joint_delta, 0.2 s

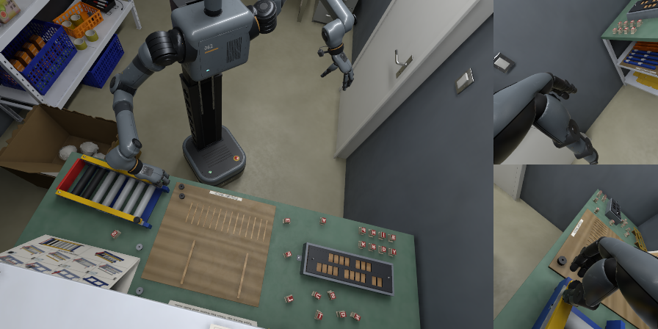R joints -28 37 27 116 76 -79 -56, 345 -455 106, 0 0 -100, 71 71 0, 34, tips 17 21 124, 26 72 125, 6 71 124, -13 41 66. L joints 88 138 -96 128 -100 50 -139, 397 443 324, 0 0 -100, -90 -43 0, 96, tips 17 13 122, 29 -106 123, 6 -107 125, -18 -107 121. Torso joints 799. Base. Camera 856 -433 1178, -32 30 -90, 54 84 9

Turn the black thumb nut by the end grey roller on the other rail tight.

R505506509481511495486497t501503499i500499500m500500500r500500500 L500503500502500500499500 B500500501
